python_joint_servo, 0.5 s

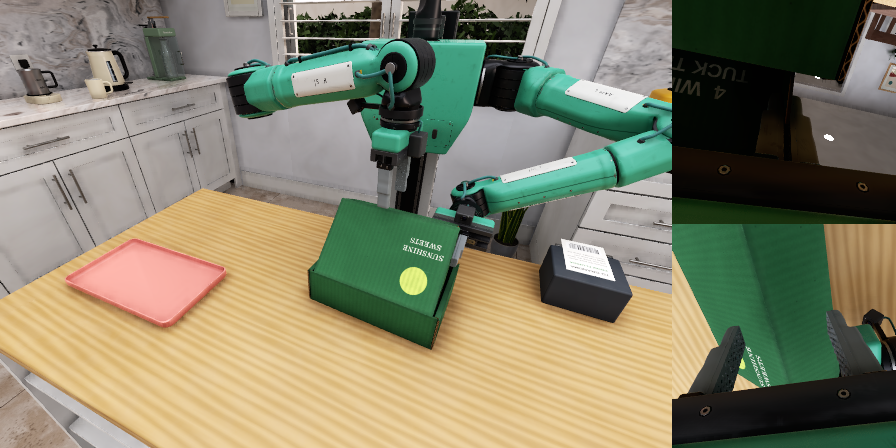R joints 91 11 -78 86 90 -101 -3, 584 41 212, 1 1 -100, -98 20 0, 68. L joints 86 44 -120 123 -25 -78 117, 623 161 122, 99 -13 -6, 13 99 -3, 2. Torso joints 554. Base. Camera 1108 124 471, -79 -29 -53, -35 94 0
right.servo_j([1.591, 0.193, -1.368, 1.502, 1.569, -1.768, -0.061])
right.gripper.move(0.068)
left.servo_j([1.497, 0.769, -2.097, 2.155, -0.428, -1.354, 2.040])
left.gripper.move(0.002)
torso.move(0.554)
base.move(0.000, 0.000, 0.000)

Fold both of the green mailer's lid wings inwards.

right.servo_j([1.542, 0.174, -1.407, 1.470, 1.545, -1.729, -0.114])
left.servo_j([1.496, 0.771, -2.099, 2.155, -0.423, -1.348, 2.042])
left.gripper.move(0.022)
torso.move(0.555)
